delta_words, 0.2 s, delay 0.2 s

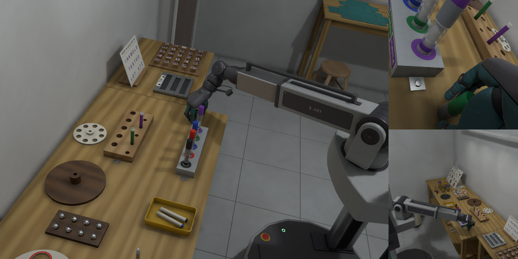R 136 1000 1322, 0 100 0, -82 0 -57, 30, tips 15 25 122, 24 70 123, 7 71 123, -8 29 68, -17 30 60. Camera 1021, 8 62 78, 99 -13 0

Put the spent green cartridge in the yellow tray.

R up 3 open 4t500497500i499503500m500503500r499502509l500501507
